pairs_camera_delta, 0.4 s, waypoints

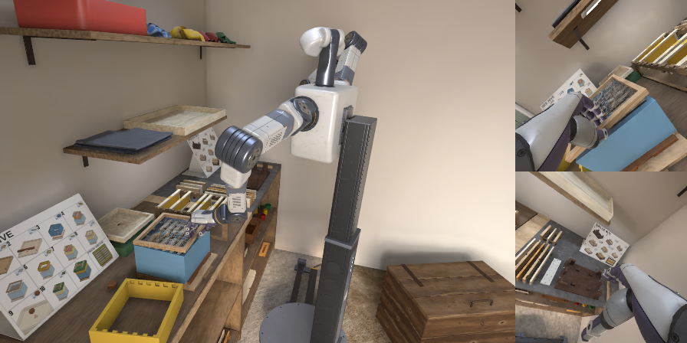R 169 -307 1847, -5 93 36, -86 -22 46, 96, tips 15 -12 123, 21 106 124, 4 106 125, -13 107 122, -28 104 102. L -229 231 1174, -40 82 42, 85 50 -18, 8, tips 15 -35 125, 21 -59 125, 3 -56 125, -13 -55 121, -28 -56 110. Base. Camera 835, 5 -93 -36

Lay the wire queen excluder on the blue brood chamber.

R: position x=+0 y=+0 z=+0 | L: position x=+2 y=-2 z=+7 rotation rx=-0.2 ry=+0.2 rz=-0.6 grip=-8 thumb thumb_x=+0 thumb_y=-28 thumb_z=-12 index index_x=-1 index_y=+14 index_z=-6 middle middle_x=+1 middle_y=+10 middle_z=-5 ring ring_x=+1 ring_y=+5 ring_z=-2 little little_x=+0 little_y=+0 little_z=+0 | base forward=+0 left=+0 turn_left=+0.0
